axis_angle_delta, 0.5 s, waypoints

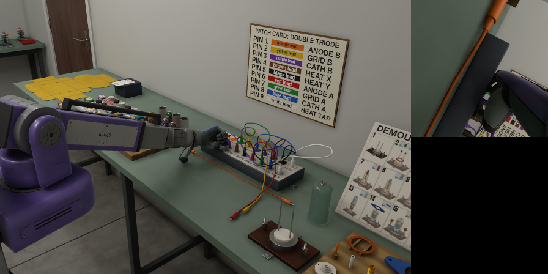R 772 -73 48, 41 -87 -26, 91 42 0, 0, tips 17 39 105, 19 57 103, 7 33 70, -8 29 64, -17 31 57. Base. Camera -298 -803 708, 70 56 -43, 63 -78 1

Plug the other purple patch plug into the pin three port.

position: 0.0 0.0 0.1; rotation: -0.80 -0.59 0.10 0.2; gripper: 0.0; thumb: 0.0 -0.3 0.0; index: -0.1 0.2 0.0; middle: 0.0 0.0 0.0; ring: 0.0 0.0 0.0; little: 0.1 0.0 0.0
